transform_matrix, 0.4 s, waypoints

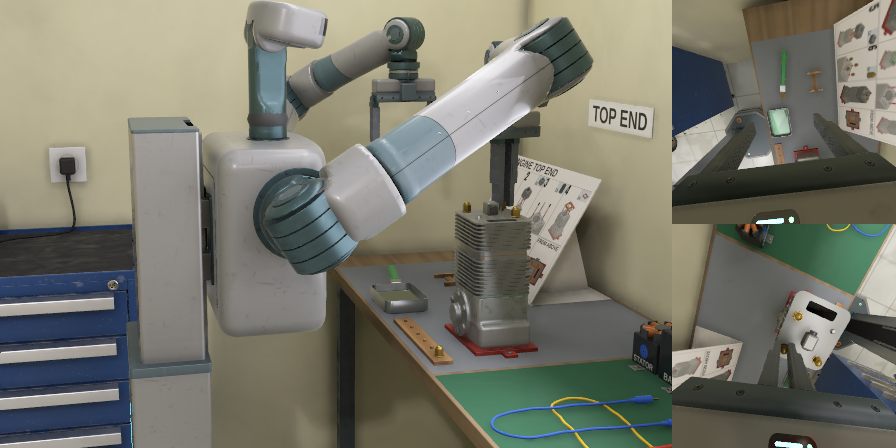R 520 127 1118, 0 0 -100, -97 -23 0, 13. L 421 433 1165, 0 0 -100, 100 -2 0, 108. Base. Camera -190 -1444 1428, 23 95 -21, 97 -24 0
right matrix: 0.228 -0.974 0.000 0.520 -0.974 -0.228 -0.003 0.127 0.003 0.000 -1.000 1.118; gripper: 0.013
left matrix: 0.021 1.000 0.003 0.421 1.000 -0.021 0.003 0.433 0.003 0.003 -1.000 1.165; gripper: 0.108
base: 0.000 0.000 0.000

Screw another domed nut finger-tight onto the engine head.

right matrix: -0.765 -0.644 0.002 0.519 -0.644 0.765 0.005 0.129 -0.005 0.003 -1.000 1.117; gripper: 0.000
left matrix: 0.021 1.000 0.003 0.421 1.000 -0.021 0.003 0.434 0.003 0.003 -1.000 1.165
